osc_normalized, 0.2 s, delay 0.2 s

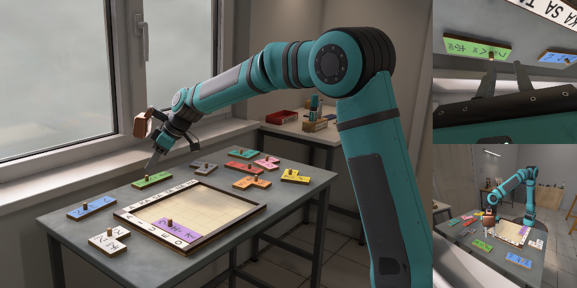R 904 -26 81, 42 33 -85, -61 79 0, 34. Camera -62 665 534, 67 -67 -31, -71 -71 1

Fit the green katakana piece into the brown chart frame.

[0.022, -0.011, -0.041, 0.006, -0.001, 0.001, 0.39]
